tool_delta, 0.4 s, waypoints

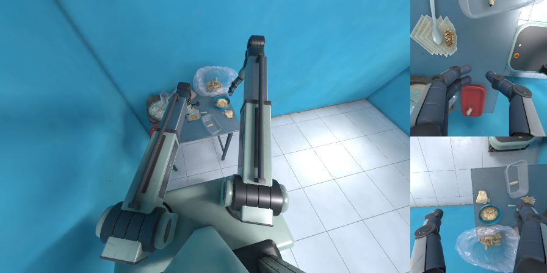R 216 547 635, 0 100 0, -97 0 -23, 126, tips 0 -75 146, 12 74 147, -12 74 147. L -113 720 561, -3 100 -1, 26 0 -97, 25, tips 0 22 146, 12 -21 147, -12 -21 147. Camera 1562, 0 86 51, 100 0 0

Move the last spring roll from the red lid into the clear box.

R500500500 L337481506501495528504t500502500i500498500m500498500
